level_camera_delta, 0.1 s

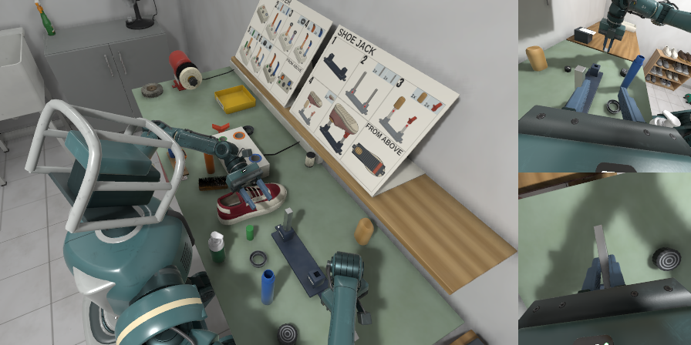R 224 852 297, 13 98 -14, -86 4 -51, 15. L 7 769 608, 55 31 -78, -82 -1 -58, 52. Base. Camera 1749, 0 72 69, 100 0 0

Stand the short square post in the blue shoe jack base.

R498477527526500514485 L500500500 B500500500
